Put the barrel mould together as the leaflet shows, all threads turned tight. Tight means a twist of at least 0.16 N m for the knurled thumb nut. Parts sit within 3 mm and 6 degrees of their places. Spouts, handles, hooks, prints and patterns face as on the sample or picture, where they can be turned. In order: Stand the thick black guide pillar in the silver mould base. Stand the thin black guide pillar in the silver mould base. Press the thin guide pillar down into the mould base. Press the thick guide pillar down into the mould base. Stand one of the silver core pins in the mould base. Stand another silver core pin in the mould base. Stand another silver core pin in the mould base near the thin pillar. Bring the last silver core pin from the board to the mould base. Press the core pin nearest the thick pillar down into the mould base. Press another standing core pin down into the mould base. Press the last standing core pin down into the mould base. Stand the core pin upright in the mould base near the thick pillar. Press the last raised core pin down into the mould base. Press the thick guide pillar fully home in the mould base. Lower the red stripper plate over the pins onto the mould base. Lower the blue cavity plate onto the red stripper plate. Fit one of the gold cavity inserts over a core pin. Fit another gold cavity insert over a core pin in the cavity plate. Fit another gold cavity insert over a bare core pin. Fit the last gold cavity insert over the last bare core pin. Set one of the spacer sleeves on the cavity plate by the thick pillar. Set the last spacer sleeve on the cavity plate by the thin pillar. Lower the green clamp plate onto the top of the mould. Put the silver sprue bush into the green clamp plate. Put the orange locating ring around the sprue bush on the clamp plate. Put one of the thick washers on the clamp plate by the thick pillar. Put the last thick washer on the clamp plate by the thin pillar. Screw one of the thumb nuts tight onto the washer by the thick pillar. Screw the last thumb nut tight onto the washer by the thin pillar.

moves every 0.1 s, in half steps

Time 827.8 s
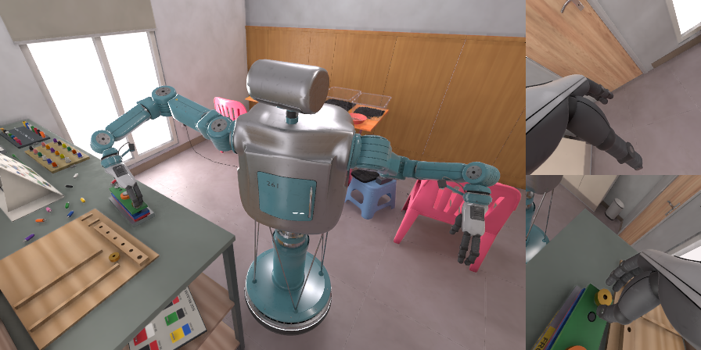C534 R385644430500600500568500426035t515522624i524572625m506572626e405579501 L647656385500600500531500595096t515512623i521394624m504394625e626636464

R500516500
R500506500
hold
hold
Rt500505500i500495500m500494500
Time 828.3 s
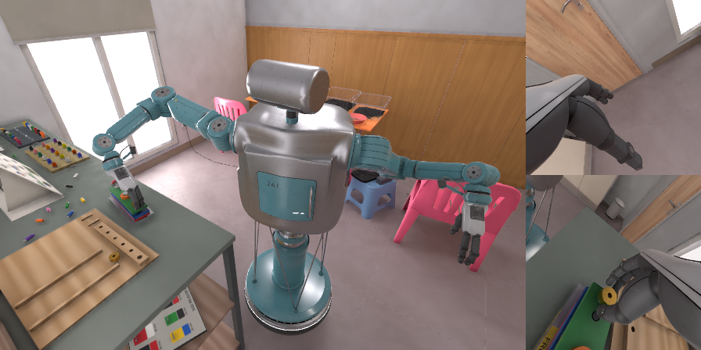C534 R385647430499600500568500426035t515522624i524572625m506572626e405580500 L647656385500600500531500595096t515512623i521394624m504394625e626636464

hold
Ri500495500
Rt500504500i500495500m500494500
Rt501500500i500499500m500499500
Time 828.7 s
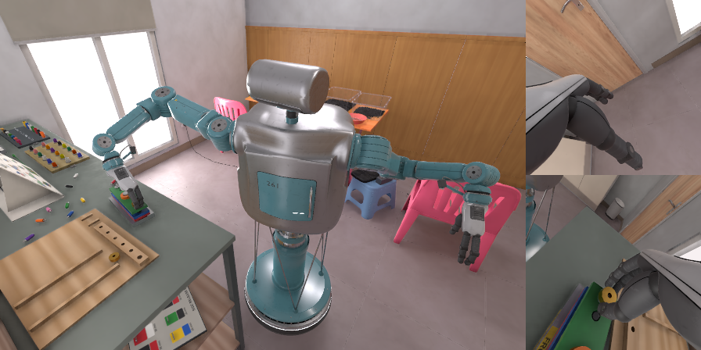C534 R385647430499600500568500426025t515526624i524566626m506566626e405580501 L647656385500600500531500595096t515512623i521394624m504394625e626636464

Rt501511497i499495498m500494497
Rt502521494i499491497m500490495
Rt503528490i498487496m500486494
Rt502523492i499490497m500489495
R500500500500504500500t501521493m499489496
R502500499500514500500
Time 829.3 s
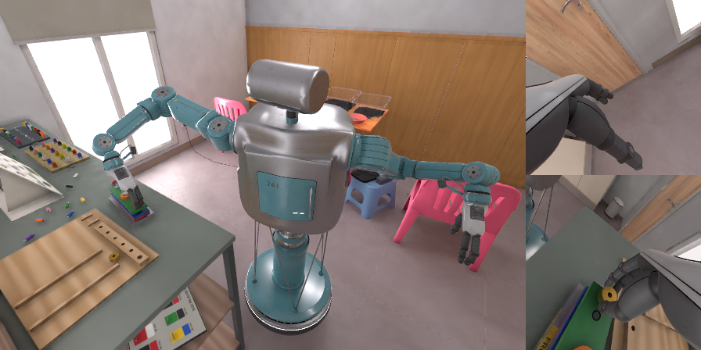C534 R385648430499600500566500425021t515528624i524565625m506565625e405580501 L647656385500600500531500595096t515512623i521394624m504394625e626636464

R502498499500524500500
R502500499500532500500
R502500499500538500500t504522492i498490497m500488495
R499500498500540500500t505525491i498489497m500486495
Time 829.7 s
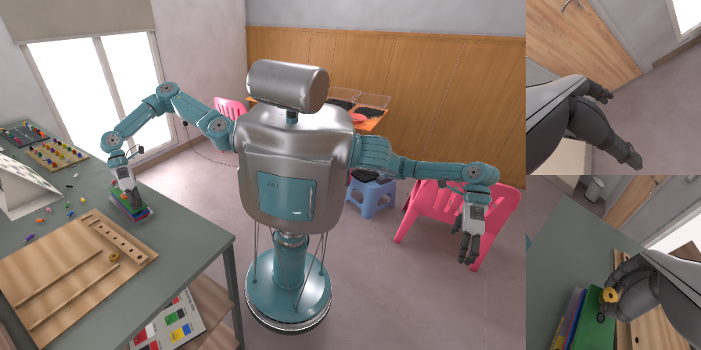C534 R385648430499600500546500411021t512528624i524563624m506565625e409577504 L647656385500600500531500595096t515512623i521394624m504394625e626636464

R499500498500540500500t507529489i498488496m500485493
R499500498500540500500t508530488i498487496m499484493
R499500498500542500500
R499500498498542501500t510530488i497488496e522462505
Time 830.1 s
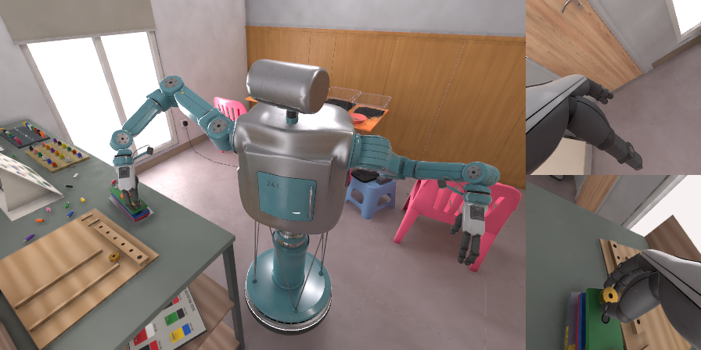C534 R385648430500600501522501402020t510529623i525562625m506565625e413572507 L647656385500600500531500595096t515512623i521394624m504394625e626636464

R499500498498542501500
R499500498500542500500t511529489i497489496
R497500500500542500500
R497500500500532500500t511528489m500485494
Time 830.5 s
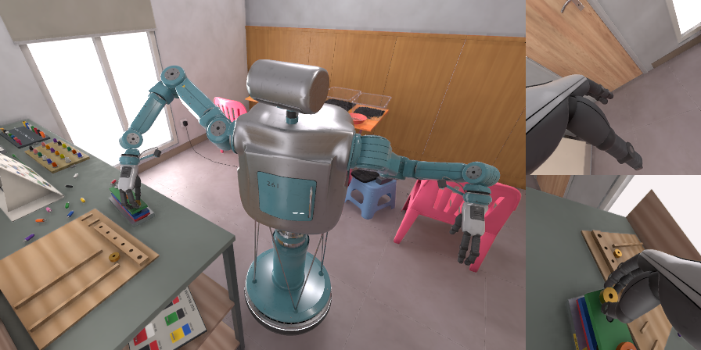C534 R385648430500600500492500400020t510529623i524563625m505565625e417563506 L647656385500600500531500595096t515512623i521394624m504394625e626636464

R497500500500516500500
Rt513527490i498490497m500485494
hold
hold
R498500501500500500500t507514496i499495498m499492497
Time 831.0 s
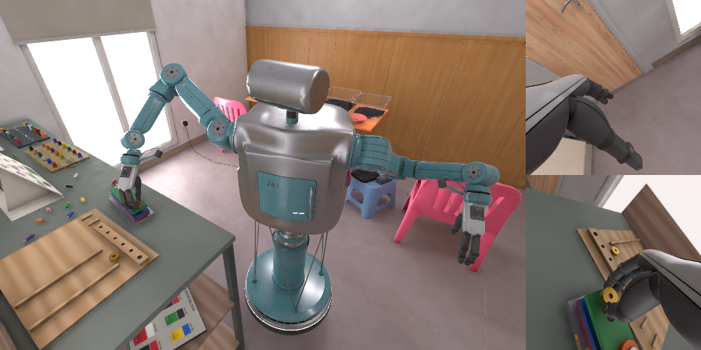C534 R385648430500600500486500401021t510528623i524562625m507566625e418561505 L647656385500600500531500595096t515512623i521394624m504394625e626636464

R498500501500498500500t499500500i499500500m499500500
R498500501500496500500t500499500i500501500m500501500
R498500501501494502500t500499500i500502500m500501500
Rt501498500i500502500m500502500
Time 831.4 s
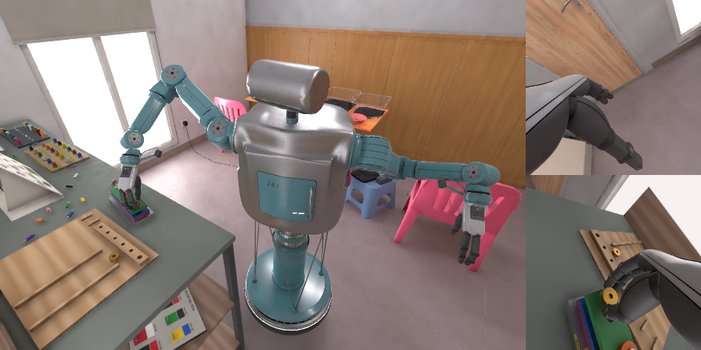C534 R385647430500600500489500401025t508526623i525564625m507568626e418562506 L647656385500600500531500595096t515512623i521394624m504394625e626636464

R497500500500496500500t501498500i500503500m500502500
R498500501500488500500t504495500i499506500m500504499
R498500501500474500500t505496500i499508500
R500500500502444499500t505498501i499505501m500502500e475554505
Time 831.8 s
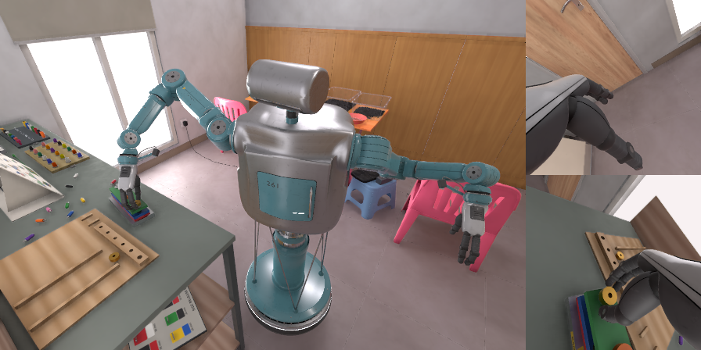C534 R385647430500600500504500400034t512522624i524571625m507571625e417566507 L647656385500600500531500595096t515512623i521394624m504394625e626636464

R500500500502416499500
R500500500500400500500i500499500
R500500500500404500500
R500498500500440500500t501500500
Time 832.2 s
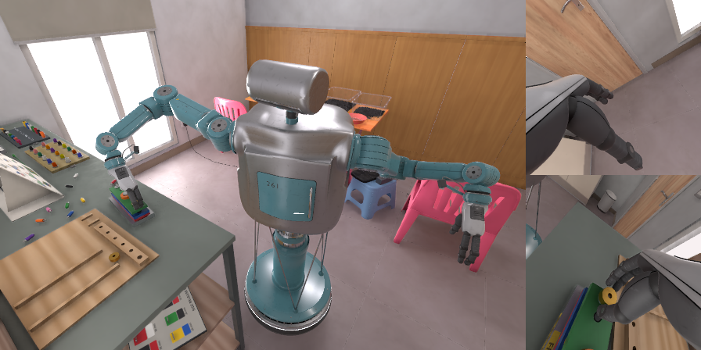C534 R385647430500600500565500424034t514522624i524571625m507572626e407579502 L647656385500600500531500595096t515512623i521394624m504394625e626636464

R500500500500478500500
hold
R500500500
Rt500503500i500498500m500497500
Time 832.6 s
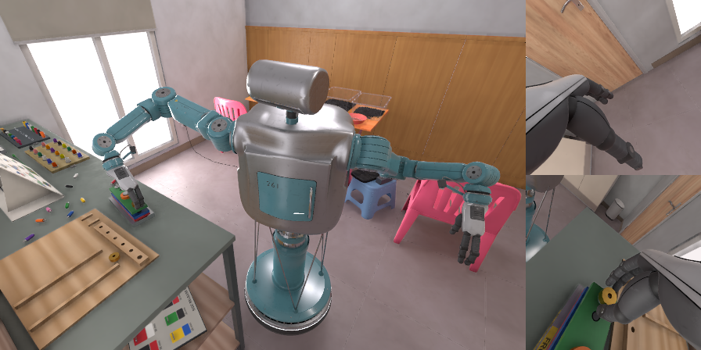C534 R385647430500600499568500427034t515522624i524571625m507572626e405580501 L647656385500600500531500595096t515512623i521394624m504394625e626636464

R500500500502504499500t500505500i500496500m500495500
R500500500500508500500m500494500
R500500500500518500500t500505500i500496500m500494500
R500500500500528500500t500499500i500496500m500499500
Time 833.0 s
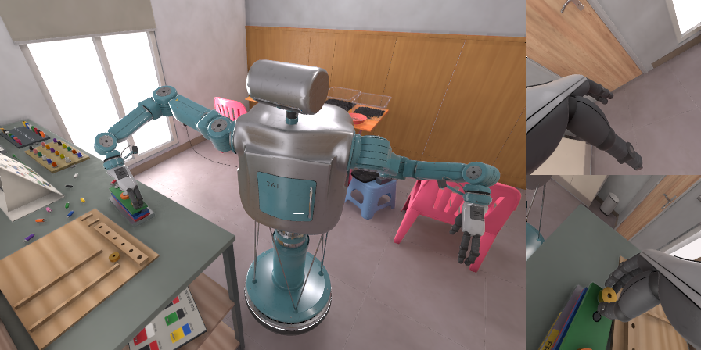C534 R385647430500600500561500420025t515526625i524566625m507567626e406580502 L647656385500600500531500595096t515512623i521394624m504394625e626636464

R500500500500536500500t500499500i500496500
R500502500500538500500t501506499i500499500m500496499
R500502500500540500500t502519495i499495498m499490496
R500500500500542500500t503525492i498491497m499487495
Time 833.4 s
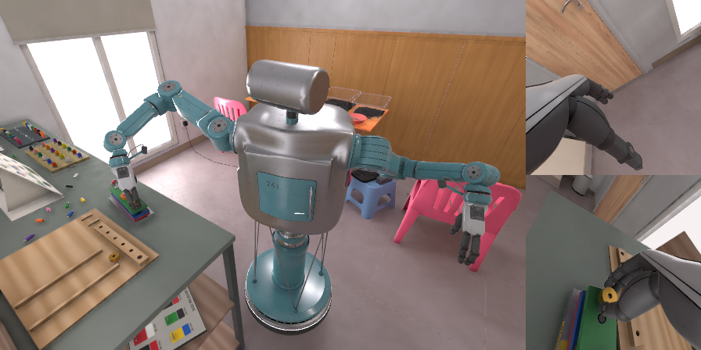C534 R385647430500600500536500407023t513527624i524564625m507566626e411576506 L647656385500600500531500595096t515512623i521394624m504394625e626636464

R500500500500542500500t504525492i498490497m499487495
R499500498498540501500t505527491i498489497m499485494e521464506
R497500500498540501500t507530489i498488496m499483493
R497500500500542500500t509531488m499482492
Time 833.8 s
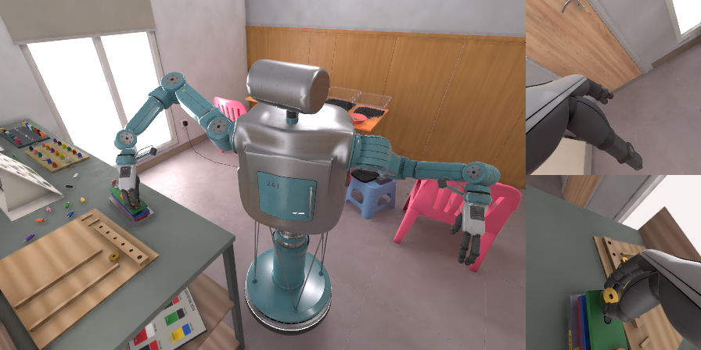C534 R386647430500600500507500400021t509528624i524562624m507566626e415569507 L647656385500600500531500595096t515512623i521394624m504394625e626636464

R496500498500542500500
R496500498500538500500
R496500501500526500500t514529489i498491497m498483492
Rt516527490i498492497m498483493
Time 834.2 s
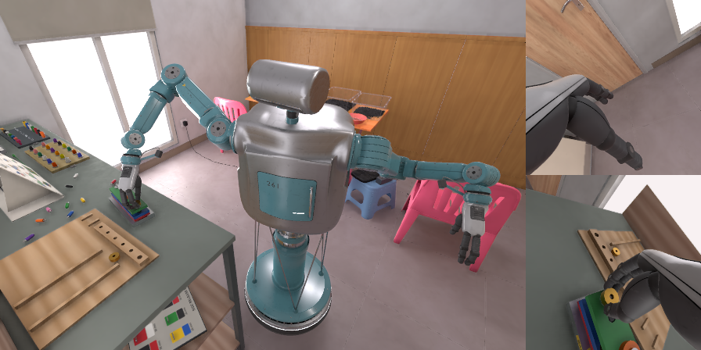C534 R386647430501600500485500401019t506529623i524561624m508567626e418561505 L647656385500600500531500595096t515512623i521394624m504394625e626636464

Rt517525491i498494498m498483493
Rt517524492m498484493
Rt518523493i498494498m498484494
Rm498485494e501506504
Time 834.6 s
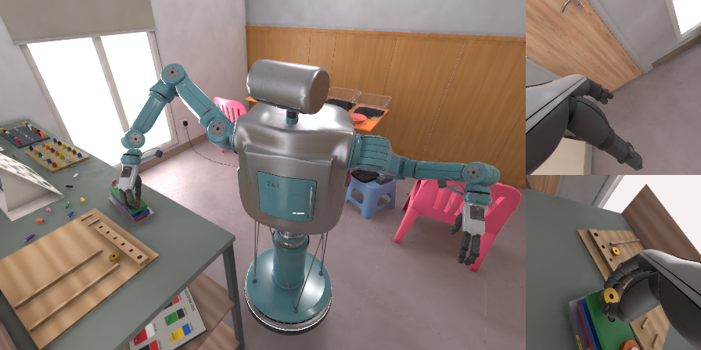C534 R386647430500600500486500401020t508529623i524562624m507567626e418561505 L647656385500600500531500595096t515512623i521394624m504394625e626636464

Rt517523493e502520514
Re501530520
Rt517523492e502534522
Re502538522
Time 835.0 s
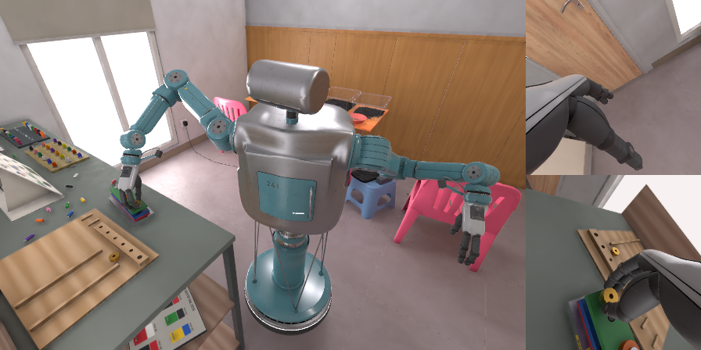C534 R386647430500600500486500401021t509529624i524562624m507567626e418567509 L647656385500600500531500595096t515512623i521394624m504394625e626636464

R497500500501502502500e502542522
Rt517526491i498492497m499484493e502544522
Rt518527490i497491497m499483493e501548520
Re503550519
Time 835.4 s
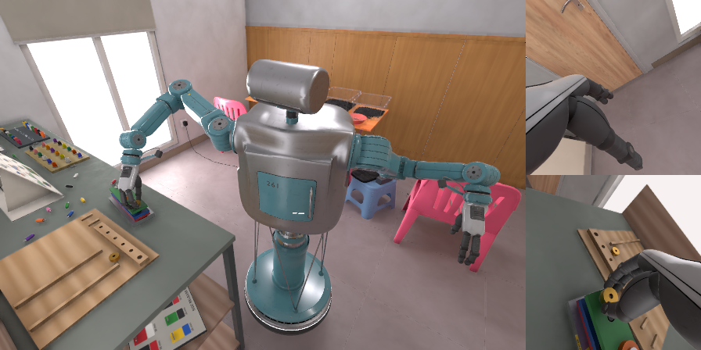C534 R386647430500600500486500401021t510529624i524562624m507566626e419577514 L647656385500600500531500595096t515512623i521394624m504394625e626636464

Re503552516
Re503554513
R497500500500500500500t509514497i499495499m499491497e502542509
R497498500500494500500t499500500i501500500m500500501e498516501
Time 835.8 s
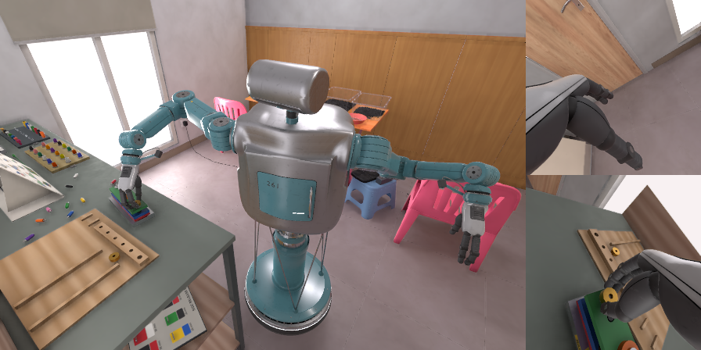C534 R386647430500600500487500401022t511528624i524563625m507566626e419588516 L647656385500600500531500595096t515512623i521394624m504394625e626636464

R497498500500490500500t500499500i500501500m500501500e495502497
R497500500500486500500t500499500i500502500m500502500
R498500501500484500500t501499500i499502500m500502499
R498500501500486500500t501498500i499503500m500503500
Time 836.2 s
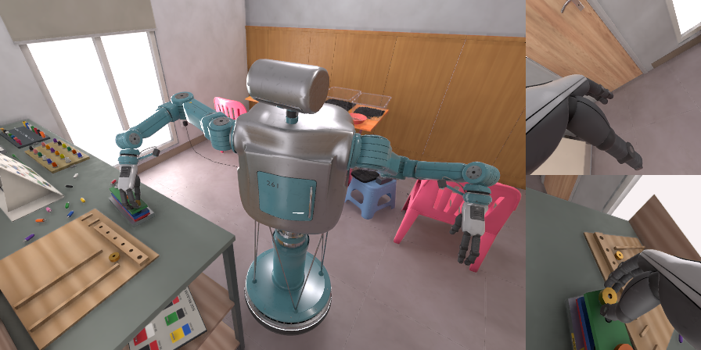C534 R385647430500600500498500400027t510525624i524565625m507569626e418589516 L647656385500600500531500595096t515512623i521394624m504394625e626635464

R500498500500490500500t503492499i500510500m500507499
Rt504492500i500513500
R500490497501502502500i500510500
R499476490501508502500i500503500
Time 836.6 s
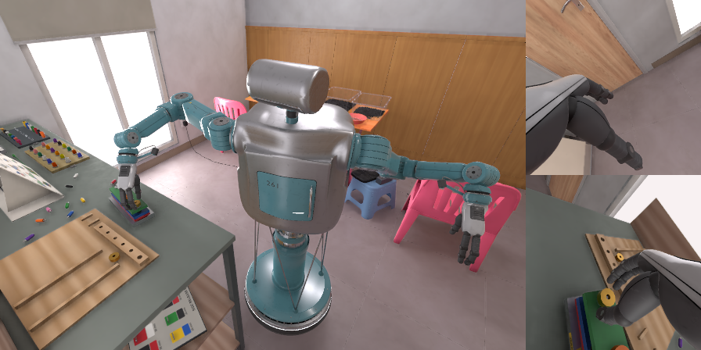C534 R385646430500600500500500400042t514518624i524577625m507575625e417589515 L647656385500600500531500595096t515512623i521394624m504394625e626635464

R499474480500520500500t501499500m499501500
R499486464499532498500t501500500
R498496454500538500500
R497502453500540500500
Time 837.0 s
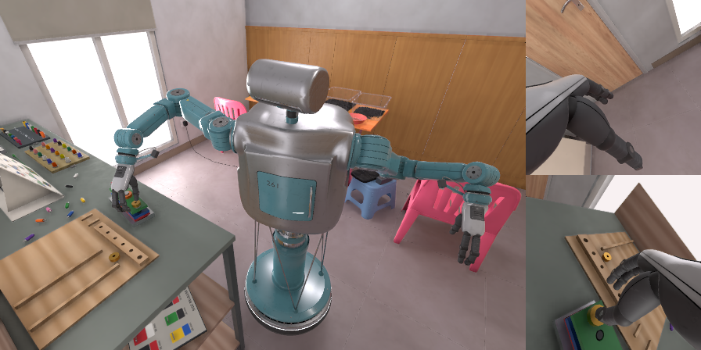C534 R385643422500600500477500403043t515518624i524576625m506576625e415584512 L647656385500600500531500595096t515512623i521394624m504394625e626635464

R498504457500542500500
R498506460500542500500e473500471
R498506460500542500500e469512469
R498506460500542500500
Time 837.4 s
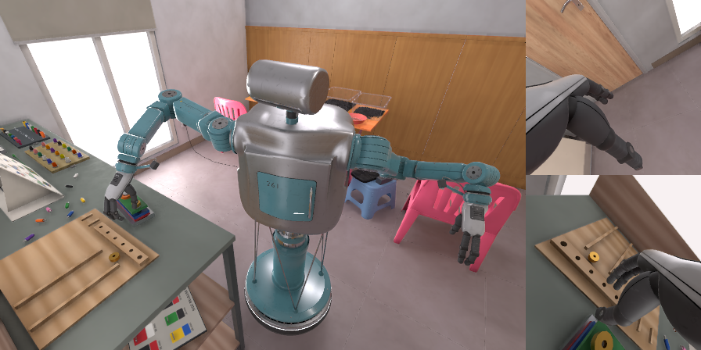C534 R384644413500600501449501414043t515518624i524576625m506576625e409584506 L647656385500600500531500595096t515512623i521394624m504394625e626636464

R496504461498542501500
R498506463498542501500
R498506463499542498500
R498506463500542500500
